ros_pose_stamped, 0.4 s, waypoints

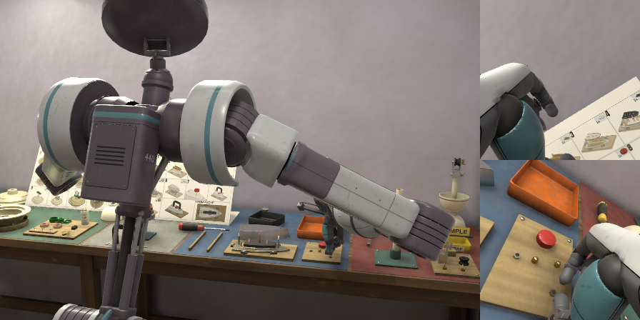R 638 -345 30, -1 -1 -100, 100 -9 -1, 6, tips 25 40 133, 27 77 135, 8 54 93. L 845 301 343, 36 5 -93, -93 -10 -36, 39, tips 22 -17 145, 22 -99 147, 9 -54 92. Base. Camera -988 -625 677, 92 35 -20, 36 -93 0
right_pose: {position: {x: 0.6383, y: -0.3446, z: 0.0295}, orientation: {x: -0.737, y: -0.675, z: 0.007, w: 0.000}}
right_gripper: {position: 0.0057}
right_thumb: {thumb_x: 0.0246, thumb_y: 0.0396, thumb_z: 0.1332}
right_index: {index_x: 0.0266, index_y: 0.0769, index_z: 0.1347}
right_middle: {middle_x: 0.0083, middle_y: 0.0544, middle_z: 0.0927}
left_pose: {position: {x: 0.8452, y: 0.3006, z: 0.3429}, orientation: {x: -0.732, y: 0.656, z: -0.121, w: 0.139}}
left_gripper: {position: 0.0388}
left_thumb: {thumb_x: 0.0219, thumb_y: -0.0174, thumb_z: 0.1451}
left_index: {index_x: 0.0219, index_y: -0.0991, index_z: 0.1466}
left_middle: {middle_x: 0.0088, middle_y: -0.0540, middle_z: 0.0925}
base: {forward: 0.0000, left: 0.0000, turn_left: 0.000}

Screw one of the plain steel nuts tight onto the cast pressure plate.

right_pose: {position: {x: 0.6423, y: -0.3422, z: 0.0130}, orientation: {x: -0.651, y: -0.759, z: 0.004, w: 0.003}}
right_gripper: {position: 0.0056}
right_thumb: {thumb_x: 0.0245, thumb_y: 0.0395, thumb_z: 0.1332}
right_index: {index_x: 0.0263, index_y: 0.0772, index_z: 0.1344}
right_middle: {middle_x: 0.0082, middle_y: 0.0543, middle_z: 0.0922}
left_pose: {position: {x: 0.8453, y: 0.3007, z: 0.3427}, orientation: {x: -0.732, y: 0.656, z: -0.121, w: 0.139}}
left_gripper: {position: 0.0393}
left_thumb: {thumb_x: 0.0223, thumb_y: -0.0176, thumb_z: 0.1456}
left_index: {index_x: 0.0215, index_y: -0.0985, index_z: 0.1469}
left_middle: {middle_x: 0.0088, middle_y: -0.0542, middle_z: 0.0924}
base: {forward: -0.0001, left: 0.0000, turn_left: 0.000}
